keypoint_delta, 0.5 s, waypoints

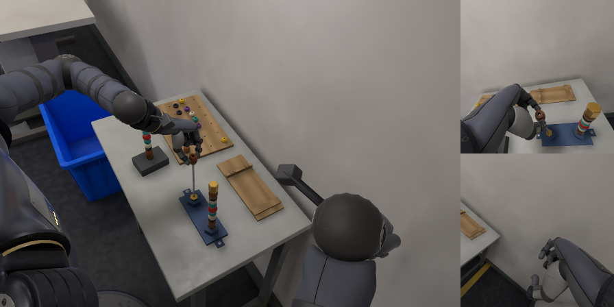R 216 510 266, 0 100 0, 78 0 62, 21, tips 16 22 106, 17 73 107, 6 44 74, -10 40 66, -22 39 59. L -57 681 606, 28 93 -25, -66 0 -75, 10, tips 15 -28 124, 15 -62 125, 7 -45 62, -10 -43 56, -22 -42 50. Base. Camera 895, 5 74 67, 100 -6 0

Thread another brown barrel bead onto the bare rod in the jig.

R500500501504500502497500497t500501500i501500500m500500499r500500499l501499500 L499596499508500509495499494t501491498i501508497m500500500r500501500l500500500 B499500500
